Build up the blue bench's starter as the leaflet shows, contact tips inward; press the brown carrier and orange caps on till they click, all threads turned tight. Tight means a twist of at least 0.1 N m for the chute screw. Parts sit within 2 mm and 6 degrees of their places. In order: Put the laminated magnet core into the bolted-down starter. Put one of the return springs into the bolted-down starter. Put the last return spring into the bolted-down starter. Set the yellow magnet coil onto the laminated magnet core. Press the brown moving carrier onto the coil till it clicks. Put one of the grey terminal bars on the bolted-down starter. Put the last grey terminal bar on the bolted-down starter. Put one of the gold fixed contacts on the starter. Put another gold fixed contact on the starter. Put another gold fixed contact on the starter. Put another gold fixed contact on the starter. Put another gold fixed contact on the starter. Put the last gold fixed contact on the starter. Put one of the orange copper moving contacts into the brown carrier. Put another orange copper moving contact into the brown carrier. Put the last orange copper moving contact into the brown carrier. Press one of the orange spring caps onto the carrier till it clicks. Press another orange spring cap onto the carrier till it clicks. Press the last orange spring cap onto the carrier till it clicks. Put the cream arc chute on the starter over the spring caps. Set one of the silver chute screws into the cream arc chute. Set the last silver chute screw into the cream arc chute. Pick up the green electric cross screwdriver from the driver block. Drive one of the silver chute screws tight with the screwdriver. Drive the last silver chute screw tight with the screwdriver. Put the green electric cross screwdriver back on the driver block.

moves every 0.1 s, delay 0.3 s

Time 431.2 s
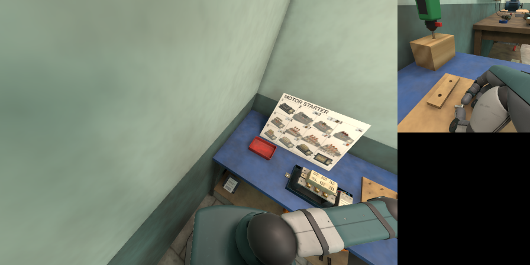C551 R748698296534576555583503445002t519534607i518558608m506544574e630613271

hold
Rt499504499i500497499m500500497
Rm500500497
Rm500500497
Rm500500497
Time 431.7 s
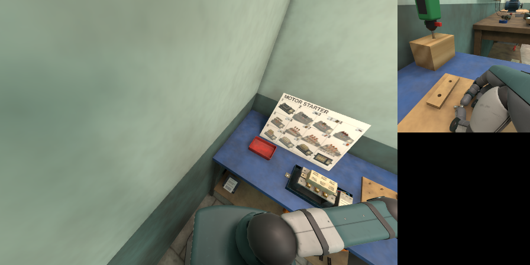C551 R748698296534576555583503445000t519534606i519555608m506544572e630613271

Rm500500497
R500500501
R500498501
R500495500
R500493500t500502499
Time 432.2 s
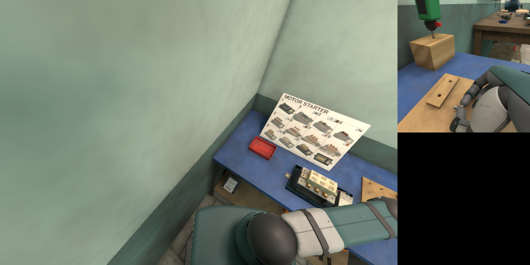C551 R748698296534576555583503445000t519535606i519555608m507544568e630613271

R500492500
R500494501m500500501
hold
R500499500
hold
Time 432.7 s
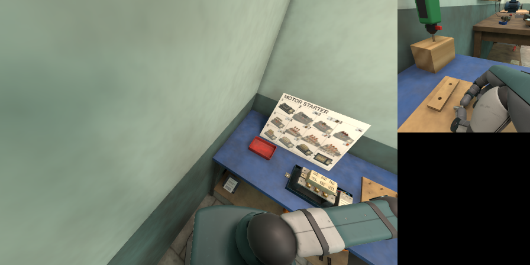C551 R748696296534576555583503445000t518535607i519555608m507544567e630611271

hold
R498489501499499500500
R495478503498498500500
R486475508494494501500
R478479512490489502500
R475482515488487503500
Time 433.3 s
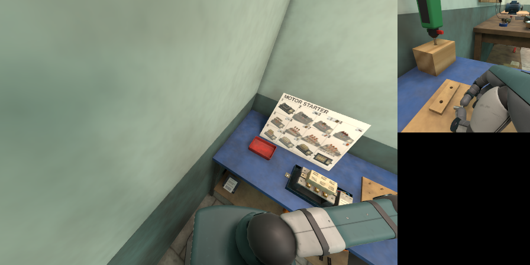C551 R747692296534577555584502445000t518535607i519555608m507544567e630608271

R474485516487486503500
R474486515487486503500
R474485514488486503500
R473485514488486502500t501503499
R473486514488486502500
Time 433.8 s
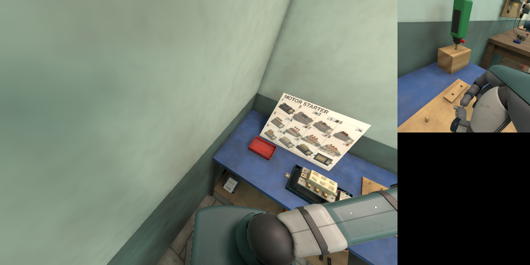C551 R735682302521588544593496464000t518535607i519555608m507544567e626589273

R473486513488486503500m500500499
R474486513489485502500
R474486513489485502500
R473487513489485502500
R473488514490485501500
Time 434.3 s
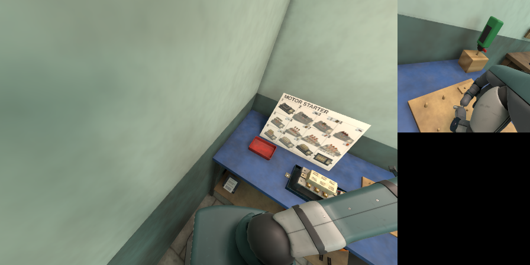C551 R721675308509595528599494488000t519535607i519555608m507544567e619575276

R473489515490485500500
R473491517490484499500
R473492517491484499500
R472493519492485498500
R472495520492484497500t500502499m500500501
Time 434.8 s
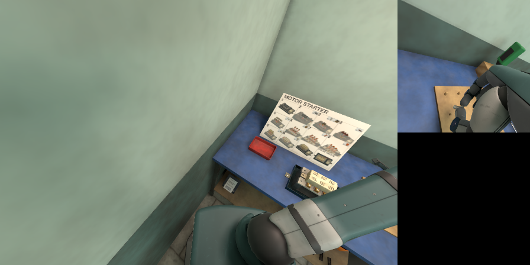C551 R705668314503600508598496521000t519535607i519555608m507544566e611564279

R472496521492484496500
R472497521493484495500
R471498521493484495500
R471498521494485495500
R471499521494485494500
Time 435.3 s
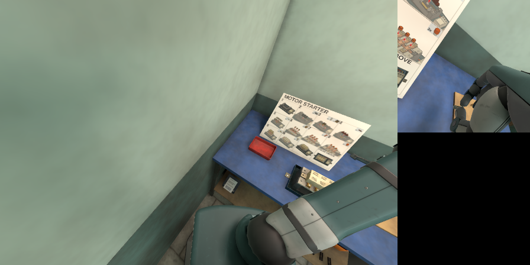C551 R690665324509599494586495550000t519535607i519555608m507544567e602556283

R471499520494484493500
R470499519494484493500
R469499518494485494500
R469499516494485493500
R469499515494484493500
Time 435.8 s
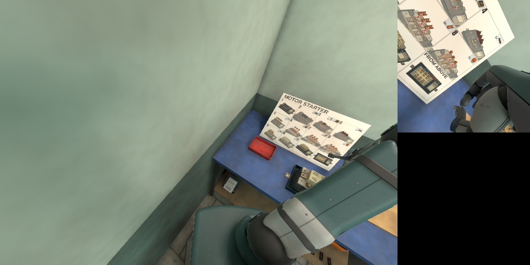C551 R675664334524596487567493574000t519535607i519555608m507544567e594551287

R467500512494485492500
R465502509495485492500
R464504504496486491500
R464506499497488491500
R466508494498490492500
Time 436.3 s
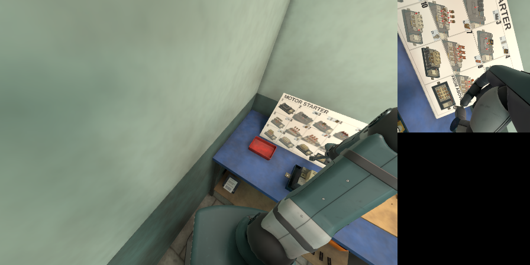C551 R659664341542590486541495591000t519535607i519555608m507544567e586546289

R468509490498491493500
R469509489498492493500
R471510488499493493500
R479512487500495494500
R488514487500498495500
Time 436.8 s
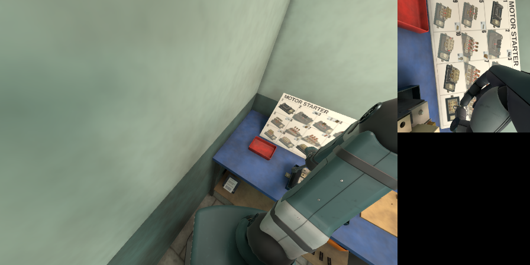C551 R642666339557582491522495597000t519535607i519555608m507544567e580543290

R496514488501500497500
R502513490501502499500
R504513491501503500500
R504511492501503499500
R503506495
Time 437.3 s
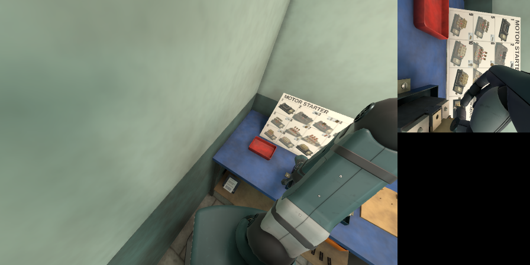C551 R633673332566575495515493599000t519535607i519555608m507544567e583546293

R501502498
hold
hold
R501502499500501500500
R502503498
R502503498
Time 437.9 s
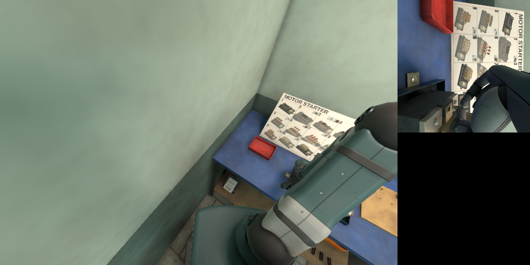C551 R635677330566575494518492598000t519535607i519555608m507544567e588550295

R501503498
hold
hold
hold
R500501501
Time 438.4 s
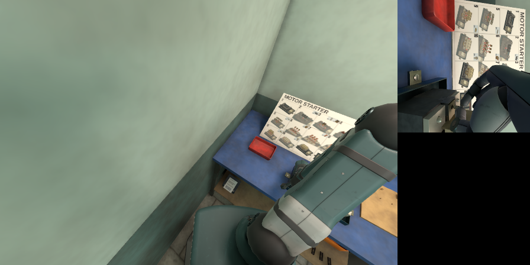C551 R635678329566575494519492598000t519535607i519555608m507544567e589551296

R500501502
hold
hold
Rt500503499
Rm500500499
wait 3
R500502501
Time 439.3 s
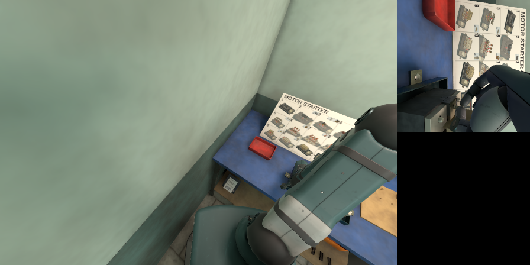C551 R635679329566575494519492598000t519535607i519555608m507544567e590552296

hold
hold
hold
R500502501
R500503501
R500503501
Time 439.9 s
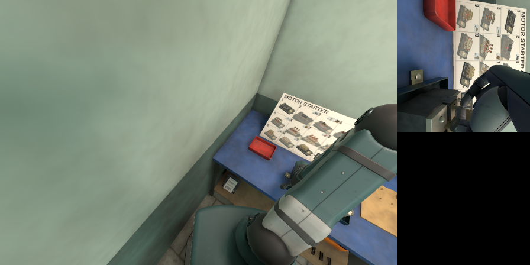C551 R635679329566575494519492598000t519535607i519555608m507544566e590552296

R500503501
hold
hold
hold
R499501502
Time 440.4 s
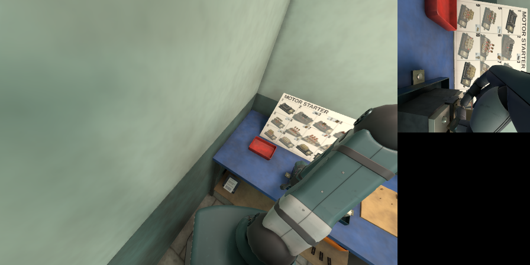C551 R636680329566575494519492598000t519535607i519555608m507544566e591553297

hold
hold
R499501501t500502499
R499501501m500500501
hold
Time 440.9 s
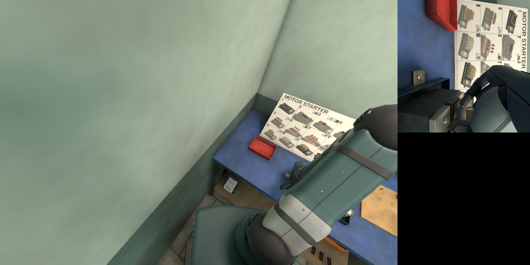C551 R635680329566575494519492598000t519535607i519555608m507544566e591553297

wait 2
Rt500501499i500498499
Rt500501500i500499500
Rt500498500i500502500
Rt500495501i499505500
Rt500494500i499508499m500500502
Rt499495500m500499503
Ri500503500m500500505
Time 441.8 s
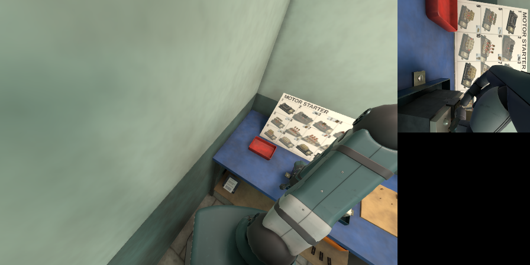C551 R635680329566575494519492598002t519534607i518556609m507544567e591553297

Rt499500500m500500505
Rt499502500i500499500
hold
hold
R498498502
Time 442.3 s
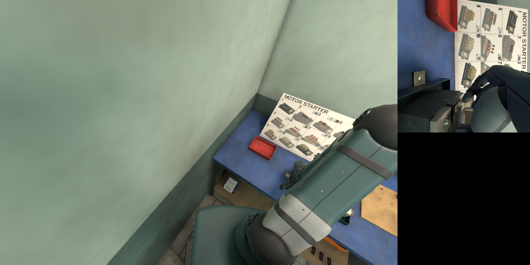C551 R635680329566575494519492598010t518529607i518563608m507543573e591553297

R496495503500499500500
R494493503500498500500
R494492503t500501500
R495490503500499500500
R495491503500499500500
R496494502500499500500
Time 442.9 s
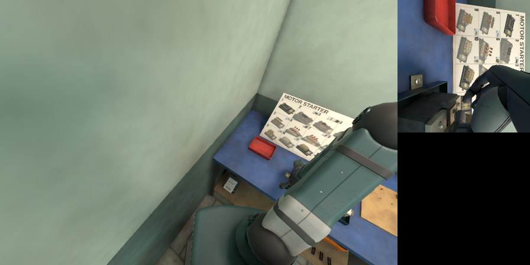C551 R633678330566575495517491598008t518530607i518563608m507543574e589552297

hold
hold
hold
R498481507501501503500
R494462515503502508500
R488460523505503512500
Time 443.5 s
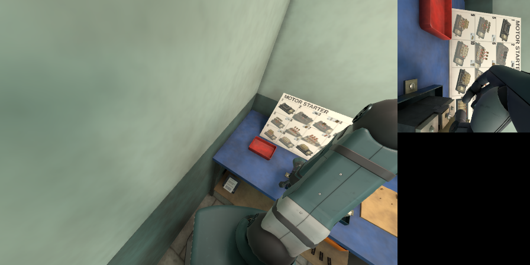C551 R632675331566575496515491598007t518531607i518563608m507543574e585548295

R485467530505504515500
R484471534505505517500
R482471534504505518500
R479471533503506517500
R477471534503506517500
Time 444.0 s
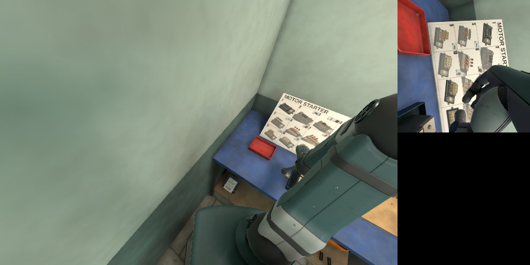C551 R627660341553585499521488597007t518531607i518563608m507543574e570537285

R475470534503507517500
R473470533502508517500
R471470532501508517500
R472473530500507515500
R481483519500505509500
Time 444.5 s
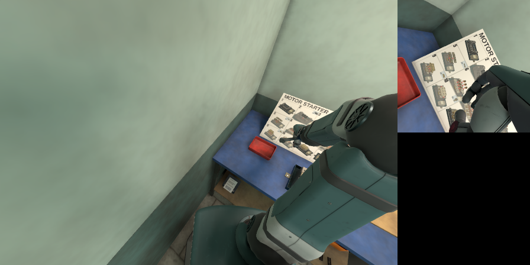C551 R615645358523597500536491593007t518531607i518563608m507543574e560533279

R492494507500502504500
hold
hold
hold
hold
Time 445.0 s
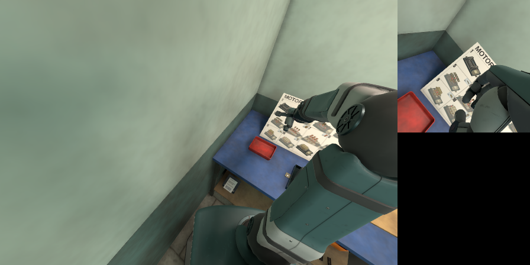C551 R604633370502600499547500588007t518531607i518563608m507543574e557532279

B500500499
B500500495
B500500490
B500500484
B500500479
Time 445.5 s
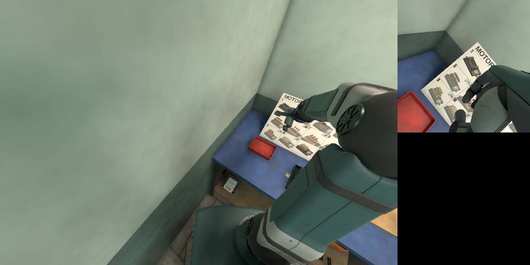C551 R604634370502600499547500588007t518531607i518563608m507543574e556532279

B500500474
B500500469
R501500500 B500500464
B500500460
B500500456
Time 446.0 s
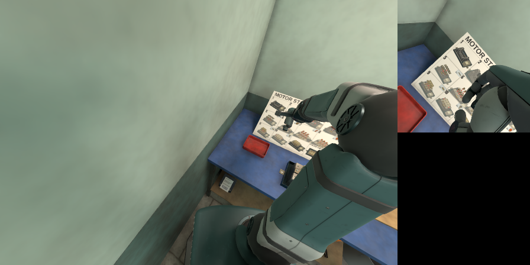C551 R604634370502600499547500588007t518531607i518563608m507543574e556532279

B500500451
B500500446
B500500442
R501500500500500500500 B500500439
B500500436
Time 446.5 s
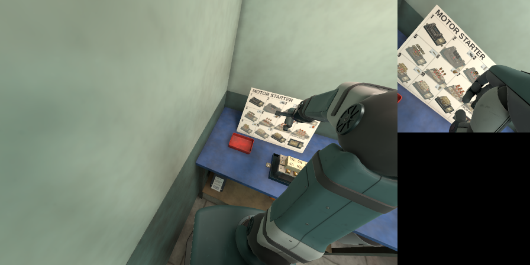C551 R604634370502600499547500588007t518531607i518563608m507543574e556533279

B500500432
B500500428
B500500426
B500500423
B500500421
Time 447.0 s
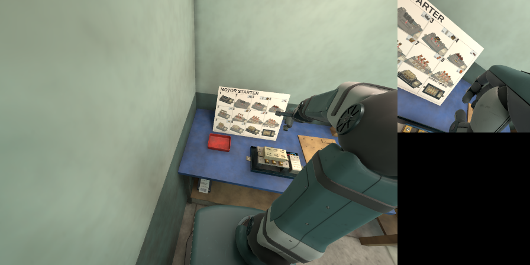C551 R604634370502600499547500588007t518531607i518563608m507543574e556533279

R501500499 B500500419
B500500418
B500500417
B500500415
B500500415
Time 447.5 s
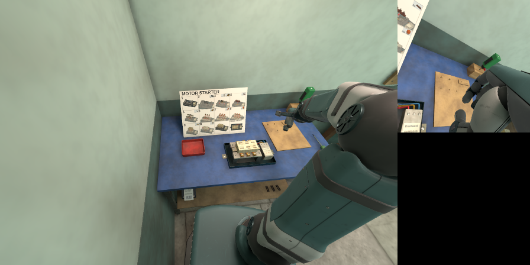C551 R604634370502600499547500588007t518531607i518563608m507543574e556533279

B500500415
B500500414
B500500414
B500500415
B500500417
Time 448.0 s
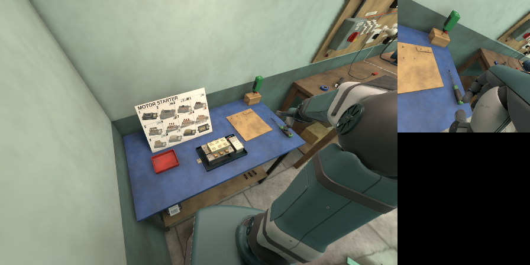C551 R604634370502600499547500588007t518531607i518563608m507543574e556533279

B500500418
B500500419
B500500421
B500500424
B500500426
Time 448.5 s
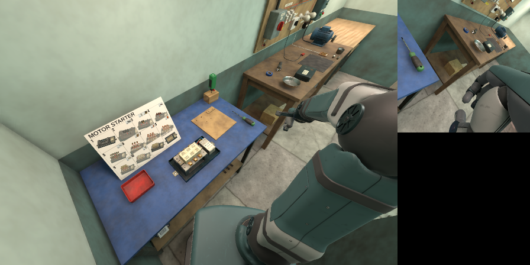C551 R604634370502600499547500588007t518531607i518563608m507543574e556533279

B500500429
R500500500 B500500432
B500500436
B500500439
B500500443
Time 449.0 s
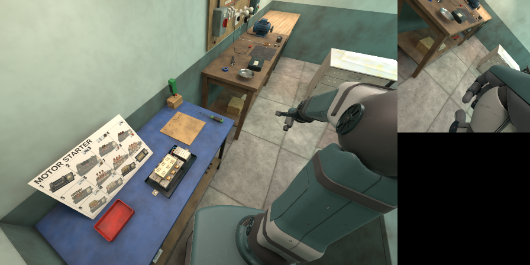C551 R604634370502600499547500588007t518531607i518563608m507543574e556533279

B500500447
B500500452
B500500456
R499500500 B500500460
B500500465
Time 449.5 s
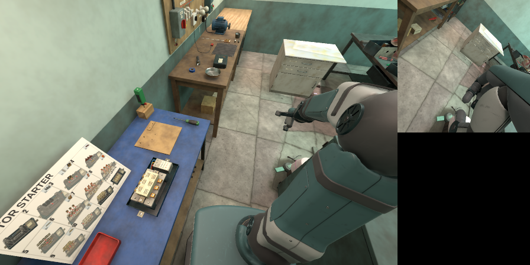C551 R604634370502600499547500588007t518531607i518563608m507543574e557533279

B500500470
B500500475
B500500480
B500500486
R499499500 B500500491
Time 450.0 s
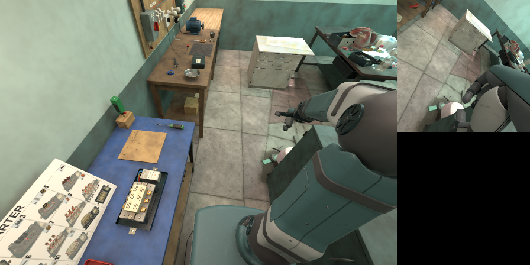C551 R604634370502600499547500588007t518531607i518563608m507543574e557533279

B500500496
R500500500
hold
hold
hold
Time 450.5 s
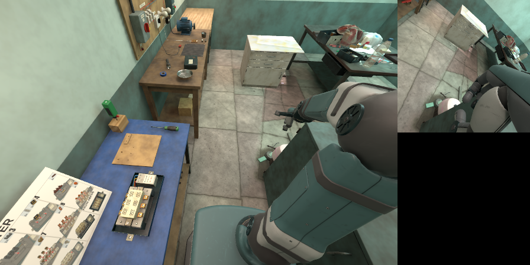C551 R603634370502600499547500588007t518531607i518563608m507543574e556532279

B503500500
B511500499
B520500499
B529500498
B537500498
B545500498
B552500497
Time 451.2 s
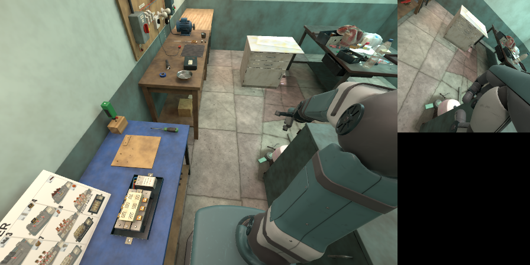C551 R604633370502600500547500588007t518531607i518563608m507543574e557532281

B557500496
B562500496
B566500496
B568500496
B569500496
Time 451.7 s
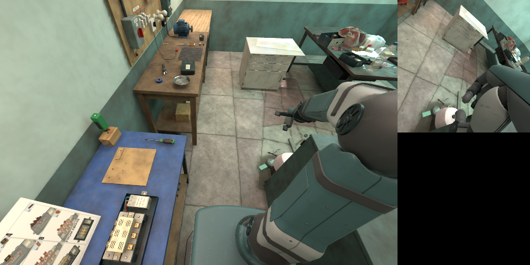C551 R603634370502600499547500588007t518531607i518563608m507543574e557532279

B569500496
B568500496
B565500496
B561500496
B555500497
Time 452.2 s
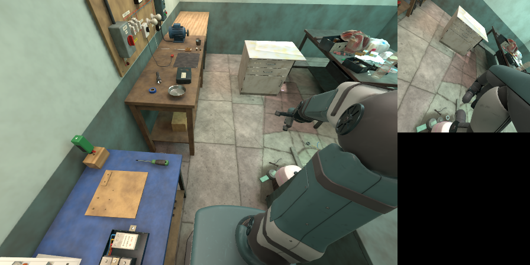C551 R604634370502600499547500588007t518531607i518563608m507543574e556532279

B550500497
B544500498
B536500498
B527500498
B518500499
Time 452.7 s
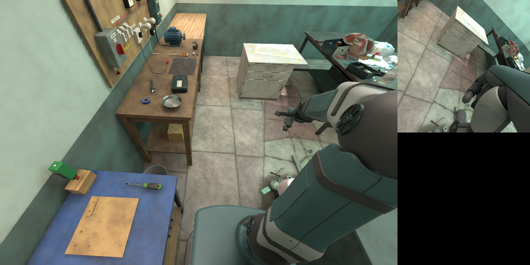C551 R604634370502600499547500588007t518531607i518563608m507543574e556533279

B509500500
B502500503
B500500509
B500500519
B500500528
